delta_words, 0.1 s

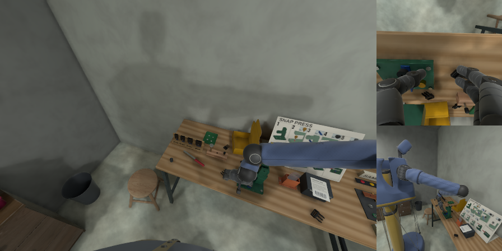R 285 838 385, 11 94 32, -92 -3 39, 70, tips 0 -42 175, 15 50 178, -15 50 178. Base. Camera 882, 0 70 71, 100 0 0

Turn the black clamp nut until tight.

R right 6 near 24 ccw 2 open 4t500494501i500500500m500500500 B501500499
